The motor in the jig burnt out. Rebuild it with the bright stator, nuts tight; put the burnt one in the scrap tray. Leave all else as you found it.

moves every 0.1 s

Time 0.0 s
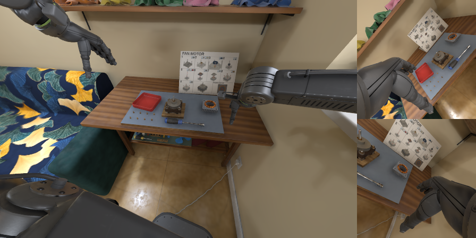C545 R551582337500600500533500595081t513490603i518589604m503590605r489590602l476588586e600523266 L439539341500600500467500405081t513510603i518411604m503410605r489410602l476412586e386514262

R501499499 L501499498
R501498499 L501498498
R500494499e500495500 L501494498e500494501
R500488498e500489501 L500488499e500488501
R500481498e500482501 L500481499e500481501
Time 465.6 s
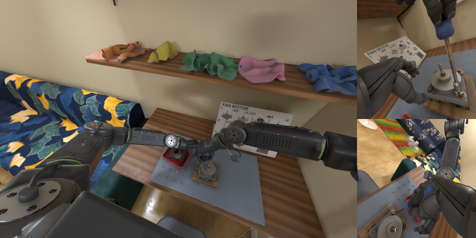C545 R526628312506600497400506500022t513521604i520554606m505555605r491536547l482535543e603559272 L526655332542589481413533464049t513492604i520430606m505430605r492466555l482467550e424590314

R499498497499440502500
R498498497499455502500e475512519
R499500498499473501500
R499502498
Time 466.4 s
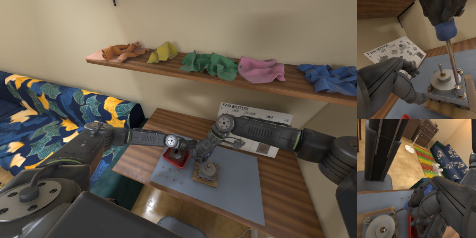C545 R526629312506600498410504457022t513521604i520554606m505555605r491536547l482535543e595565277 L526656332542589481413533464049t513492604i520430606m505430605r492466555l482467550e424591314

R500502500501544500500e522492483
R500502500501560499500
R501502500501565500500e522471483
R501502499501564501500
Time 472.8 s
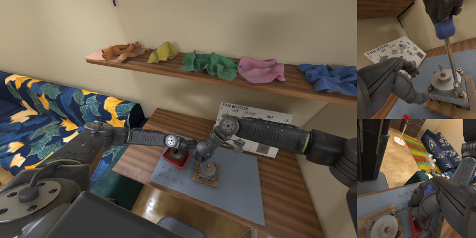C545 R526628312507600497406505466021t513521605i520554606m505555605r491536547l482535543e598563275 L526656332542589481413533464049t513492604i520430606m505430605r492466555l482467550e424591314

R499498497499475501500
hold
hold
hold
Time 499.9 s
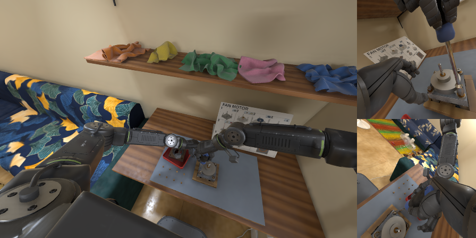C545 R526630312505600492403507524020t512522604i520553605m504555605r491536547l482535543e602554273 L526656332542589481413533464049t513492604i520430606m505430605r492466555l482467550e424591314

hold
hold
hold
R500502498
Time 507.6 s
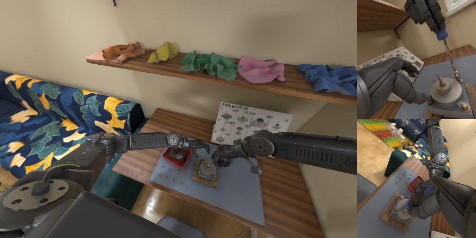C545 R544629307504600492411507544021t513521604i521554606m506556605r491536547l482535543e613549260 L531652330548585481414543474049t513492604i520430606m505430605r492466555l482467550e425600309

R498501498500551502500e511516483
R498501499501552501500e514540480 Le500501501
R500501501501561500500
R502500502502568500500
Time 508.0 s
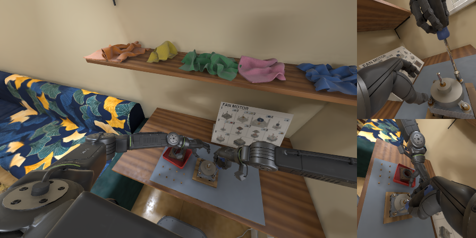C545 R543628306498600491451507587021t512522604i521553606m505556605r491536547l482535543e616556254 L531652330548585481414543474049t513492604i520430606m505430605r492466555l482467550e425599309

R502500502503565501500
R501499502503553501500e487528514
R500497501
R499495500501509500500
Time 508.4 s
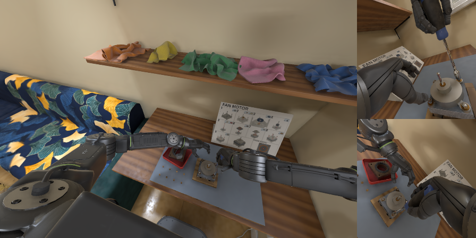C545 R544628307493600496503504600021t513521604i521553606m505555605r491536547l482535543e614566256 L531652330548585481414543474049t513492604i520430606m505430605r492466555l482467550e425600308

R499495499500490500500
R499495498500475500500
R499498497500456500500e509477488
R499499497499442500500
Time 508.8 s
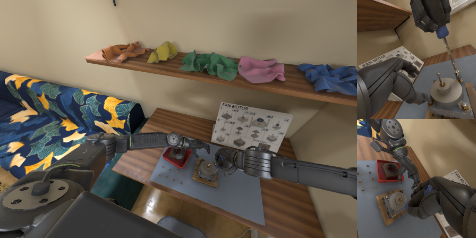C545 R543628306496600493472506596021t513521604i521553606m505555605r491536547l482535543e616563254 L531652330548585481414543474049t513492604i520430606m505430605r492466555l482467550e425600308

R500499497500436500500
R500497499500437501500t502510498m499494498
R500496501501440501500e493481512
R500496501501441502500e493505513
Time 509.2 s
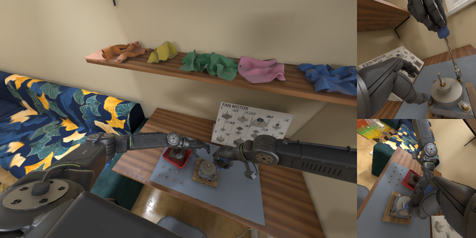C545 R544628306502600491421507561021t513521604i521553606m505555605r491536547l482535543e616552255 L531652330548585481414543474049t513492604i520430606m505430605r492466555l482467550e425599308

R499497500500440502500
R499498498499434502500
R499498497499431502500
R499498497499437502500e476512531
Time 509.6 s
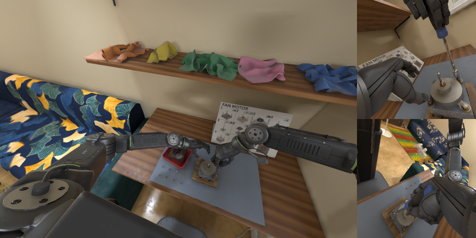C545 R544627306507600494401506486021t514521605i521553606m504555605r491536547l482535543e612559261 L531652330548586481414543474049t513492604i520430606m505430605r492466555l482467550e425600308

R498498498499449502500
R499498498500468501500e484498519
hold
Rt500510498m500495498
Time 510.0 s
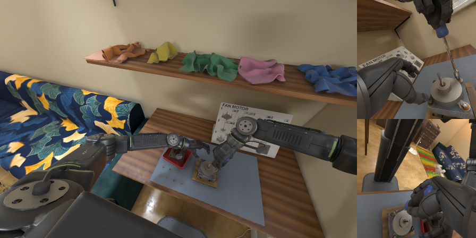C545 R544628305507600497412505452021t514521605i521553606m504555605r491536547l482535543e606560268 L531653330548585481414543474049t513492604i520430606m505430605r492466555l482467550e425600308

hold
hold
hold
R500501499
R501503499
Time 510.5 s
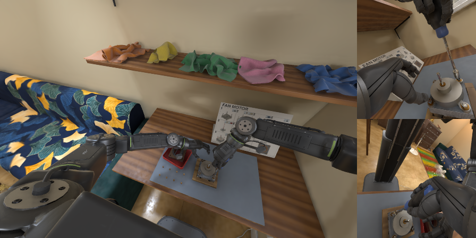C545 R544628305507600497413505452021t513521605i521553606m504555605r491536547l482535543e606560268 L531653330548585481414543474049t513492604i520430606m505430605r492466555l482467550e425600308

R502504499
R501504499500501500500
R500503499500508500500
R499502499500518500500
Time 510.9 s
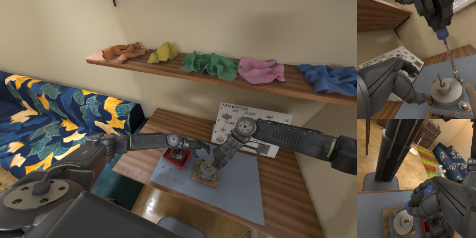C545 R544629306507600497412505452021t513521605i521553606m504555605r491536547l482535543e606561268 L531653330548585481414543474049t513492604i520430606m505430605r492466555l482467550e425600308

R499502499500538500500e517496480
R500502499500556500500
R500502500500566500500e523482471
R500502500501567500500
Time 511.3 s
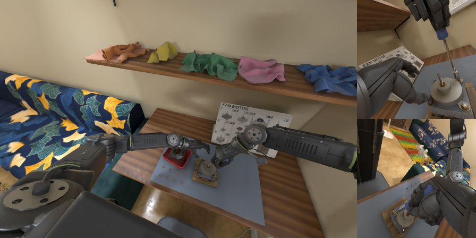C545 R544629306506600493400506503021t513521604i521553606m504555605r491536547l482535543e612557261 L531652330549585481414543474049t513492604i520430606m505430605r492466555l482467550e425600308

R500502500501565501500e513481480
R498502499501561502500e513506478 Le501500501
R498502499501560502500e512533476
R499502500501564501500
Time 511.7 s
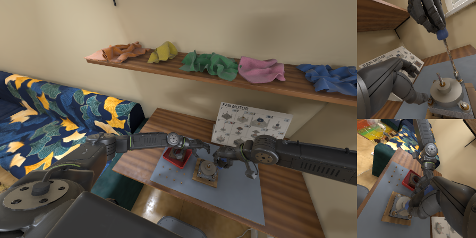C545 R544629306501600491425506566020t512522604i521553606m504556605r491536547l482535543e617556254 L531652330549585481414544474049t513492604i520430606m505430605r492466555l482467550e426600309

R501502502502571500500
R501501502503569501500e493534506
R501501502503560501500
R500499501502538501500
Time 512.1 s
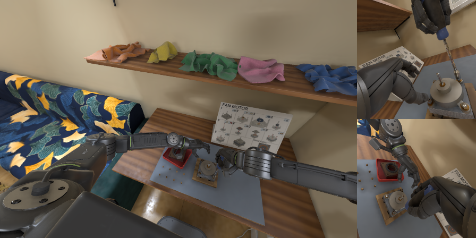C545 R544629307494600494489505599021t513521604i521553606m504555605r491536547l482535543e616568253 L531652330548585481414543474049t513492604i520430606m505430605r492466555l482467550e425600309

R499496500501515500500
R499496499501494500500
R499495499501480500500
R499497497500462500500
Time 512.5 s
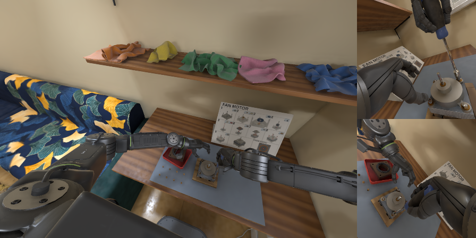C545 R544628307494600495495504600021t513521605i521553606m504555605r491536547l482535543e615568253 L531652330548585481414543474049t513492604i520430606m505430605r492466555l482467550e425599308

R499498497499445499500
R499499497499435500500
R500498499500432501500
R501497500501433502500
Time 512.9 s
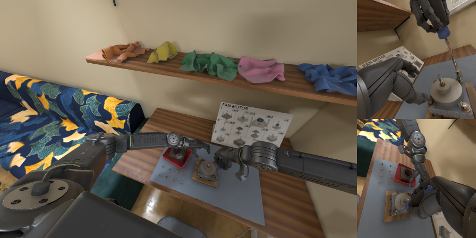C545 R544628306500600490435508576021t513521605i521553606m504555605r491536547l482535543e618560252 L531652330548585481414543474049t513492604i520430606m505430605r492466555l482467550e425599309

R500496501501433502500
R499497500500431502500
R498497498499428502500
R498497497499430503500e475511535
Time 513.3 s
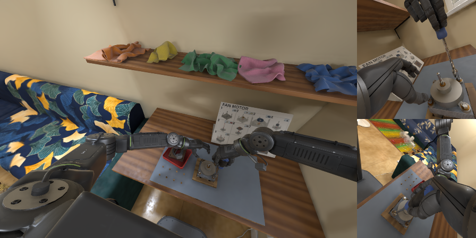C545 R545628306507600493401507511021t513521605i521553606m504555605r491536547l482535543e614560258 L531652330548586481414543474049t513492604i520430606m505430605r492466555l482467550e425599309

R498497497499439503500
R498498498499454502500e477501529
R499500498499473500500
R500502498t500510497m501495498
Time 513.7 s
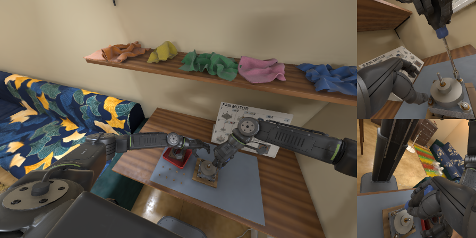C545 R544627305507600496411505455021t513521605i521553606m504555605r491536547l482535543e607561267 L531652330548585481414543474049t513492604i520430606m505430605r492466555l482467550e425599308

R500504498
R500504499500502500500
R500503499500510500500
R500502499500523500500
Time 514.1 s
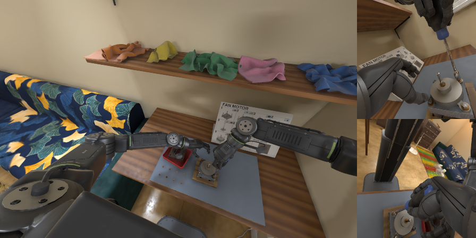C545 R544628306508600496411505455021t513521604i521553606m505555605r491536547l482535543e607561267 L531652330548585481414543474049t513492604i520430606m505430605r492466555l482467550e425599309

R499502500501544500500
R500502500501561500500
R500502500501570500500
R500502500501571501500
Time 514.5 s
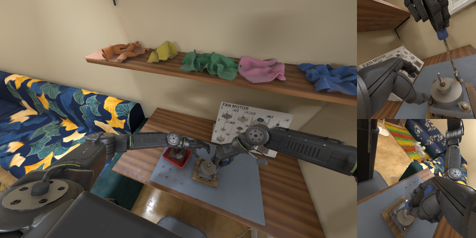C545 R544628306506600493401507509021t513522604i521553606m506556605r491536547l482535543e614560259 L531652330549585481414543474049t513492604i520430606m505430605r492466555l482467550e425599309

R499502500501568501500e515495475
R499502500501565502500
R499502500501567501500
R500502501502572501500
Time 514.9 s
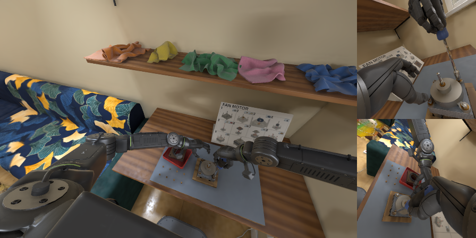C545 R544629306500600490433507574021t513522604i521554606m506556605r491536547l482535543e618560252 L531652330549585481414543474049t513492604i520430606m505430605r492466555l482467550e426599309

R500501502503571501500e493532505
R500501502503563501500
R500499502503545501500
R500497501502522500500
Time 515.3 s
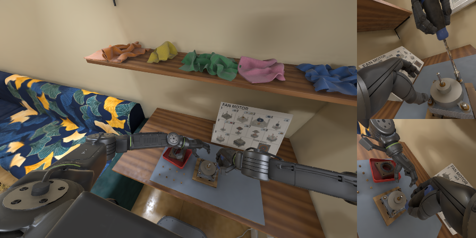C545 R544629307493600495497505600021t512521604i521553606m506555605r491536547l482535543e615569254 L531652330548585481414543474049t513492604i520430606m505430605r492466555l482467550e425599309

R499496499501501500500
R499495498501485499500
R499496497500467499500
R499498497499449500500e510473489
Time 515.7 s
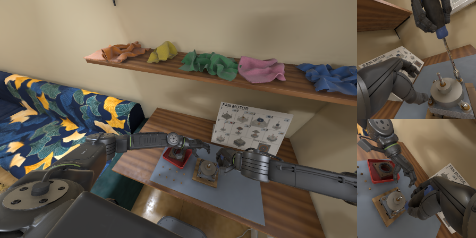C545 R544628307495600495488505599021t512521604i521553606m506555605r491536547l482535543e616568253 L531652330548585481414543474049t513492604i520430606m505430605r492466555l482467550e425599308

R499499497499437500500
R500498498500434501500t502510498e501461505
R500497500501435502500
R500496501501436502500
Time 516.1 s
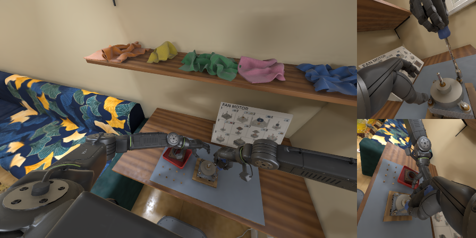C545 R544628305501600491426507567021t513521604i521553606m506555605r491536547l482535543e617558253 L531652330548585481414543474049t513492604i520430606m505430605r492466555l482467550e425599309

R500496501500436502500
R499497499500432502500
R499498498499429502500e477516533
R498498497499435502500e474509535
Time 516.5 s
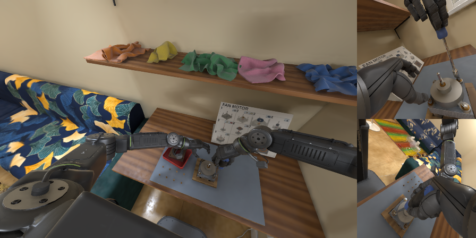C545 R545628306507600494400507500021t513521604i521553606m506555605r491536547l482535543e613559260 L531652330548586481414543474049t513492604i520430606m505430605r492466555l482467550e425599309

R498498497498446502500
R498498498499464501500
R499498498
R500499498500492500500
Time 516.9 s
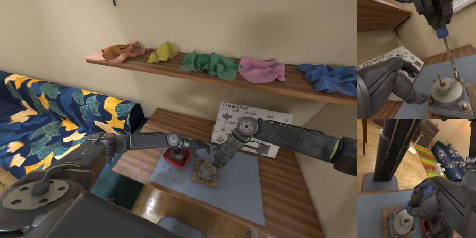C545 R545628305508600497412505453021t513521604i521553606m506555605r491536547l482535543e607561267 L531652330549585481414543474049t513492604i520430606m505430605r492466555l482467550e425599308

hold
hold
R500499499
hold
R499500499
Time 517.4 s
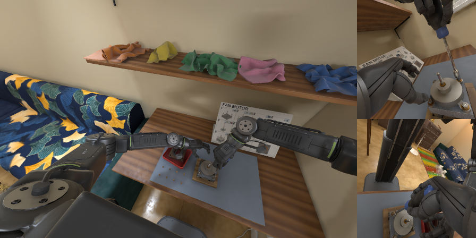C545 R544628305508600497413505451021t513521604i521553606m506555605r491536547l482535543e606561268 L531652330548585481414543474049t513492604i520430606m505430605r492466555l482467550e425599308

R499502499
R499504499e498500502
R499504499500503500500e500499500
R499502499500510500500e503498497
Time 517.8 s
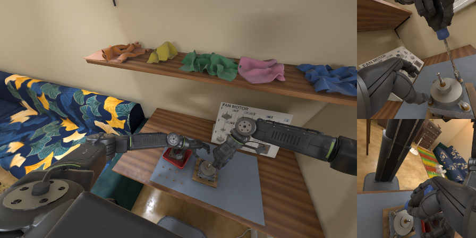C545 R544629306508600497412505453021t513521604i521553606m506555605r491536547l482535543e606561268 L531652330548585481414543474049t513492604i520430606m505430605r492466555l482467550e425600308

R499501499500524500500
R500501500500544500500
R500501500501560500500e524491469
R500501500501567500500e522482471
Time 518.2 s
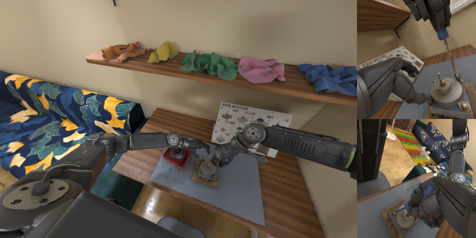C545 R544629306507600494400507499021t513521604i521553606m506556605r491536547l482535543e611560262 L531652330548585481414543474049t513492604i520430606m505430605r492466555l482467550e425600308

R500501500501567501500
R499501499501564501500e514490478 Le501501501
R498501499501562502500e513519475
R498501499501563501500
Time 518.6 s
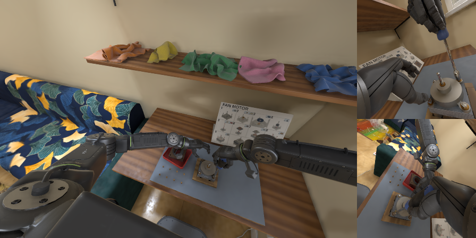C545 R544629306501600491424507564021t513522604i521553606m506556605r491536547l482535543e617556255 L531652330549585481414543474049t513492604i520430606m505430605r492466555l482467550e426600309

R500501501502569501500
R501501502502572501500
R501500503503566501500e489533510
R500499502503552501500
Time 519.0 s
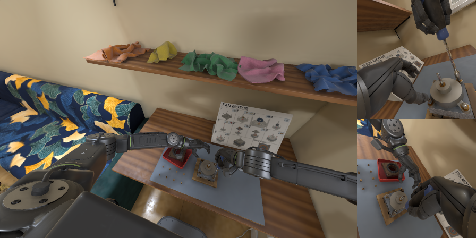C545 R544629307494600494487506599021t513521604i521553606m506556605r491536547l482535543e616568252 L531652330548586481414543474049t513492604i520430606m505430605r492466555l482467550e425599309

R500497501502529500500
R499495500501507500500
R500495499500488500500
R500496498500473500500
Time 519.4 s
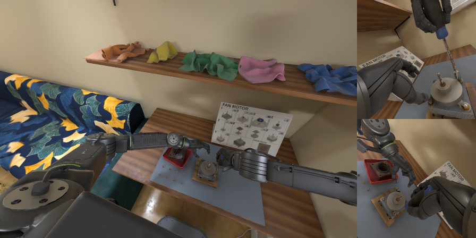C545 R543628307494600495496505600021t513521604i521553606m506555605r491536547l482535543e615570254 L531652330548585481414543474049t513492604i520430606m505430605r492466555l482467550e425599308

R500498497500455499500
R499499497500440500500
R499498497500433500500
R500497499500432502500
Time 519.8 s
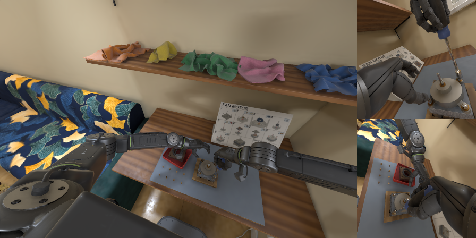C545 R543628306500600491437507577021t513521604i521553606m506555605r491536547l482535543e618563251 L531652330548585481414543474049t513492604i520430606m505430605r492466555l482467550e425599309

R500496500501433502500
R500497500500433502500
R499497500500430502500
R498498498499427502500
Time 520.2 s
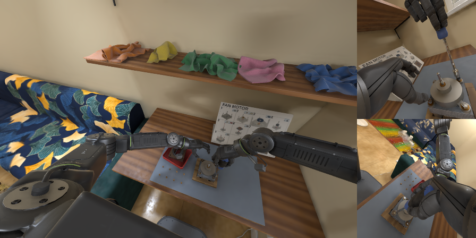C545 R544628306507600493401507513021t513521604i521553606m506555605r491536547l482535543e615560256 L531652330548586481414543474049t513492604i520430606m505430605r492466555l482467550e425599309

R498497498499433503500e474507536
R498497498499444502500
R499498498499462501500
R499501498
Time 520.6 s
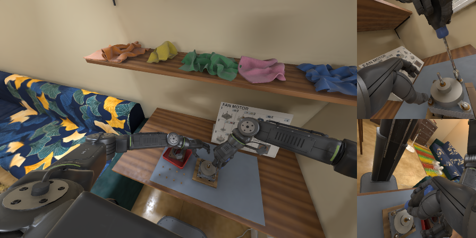C545 R544628305508600496411505455021t513521604i521553606m506555605r491536547l482535543e608562266 L531652330548585481414543474049t513492604i520430606m505430605r492466555l482467550e425599308

R500503498
R500504498
R500503499500505500500
R499502499500513500500
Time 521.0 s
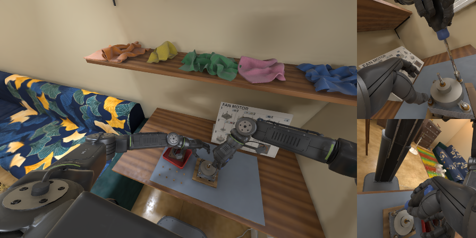C545 R544629306508600496411505454021t514521604i521553606m506555605r491536547l482535543e606563267 L531652330548585481414543474049t513492604i520430606m505430605r492466555l482467550e425599308

R499501499501532500500
R499501500501552500500
R500501500501566500500
R500499500501572501500t499509498
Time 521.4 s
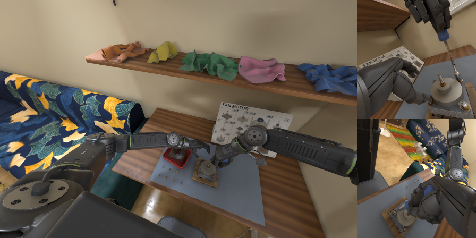C545 R544630306507600493401507508021t514522604i521554606m506556605r491536547l482535543e612563260 L531652330548585481414543474049t513492604i520430606m505430605r492466555l482467550e425599308

R500498500501571501500e517480475
R498498500501567501500
R498498500501564502500
R498498500502567501500
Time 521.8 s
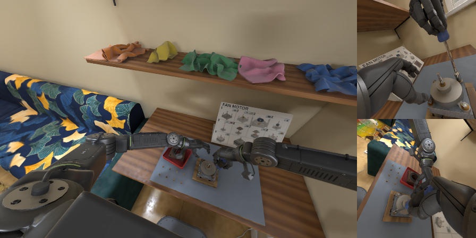C545 R544630306501600490426507567021t513522604i521554606m506556605r491536547l482535543e617559253 L531652330549585481414543474049t513492604i520430606m505430605r492466555l482467550e425599309

R499497501503572501500
R500496502503568500500e491531509
R500496502503558500500e487525516
R500494502503535500500e490513513
